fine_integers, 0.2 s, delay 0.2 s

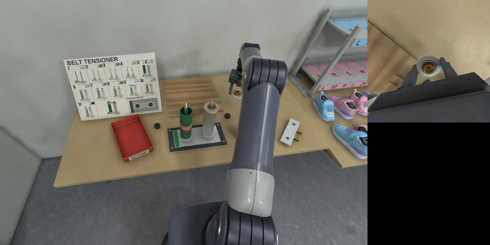R 661 -223 111, -1 0 -100, -48 -88 1, 58. Base. Head -8 51. Camera 17 142 729, 62 -9 -78, -14 -99 0
66057,-22266,11106,30397,-7764,-84,5779,0,0,0,-1398,8901

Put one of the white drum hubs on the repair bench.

66660,-23220,6007,30135,-8567,-17,4663,1,10,0,-1417,8889
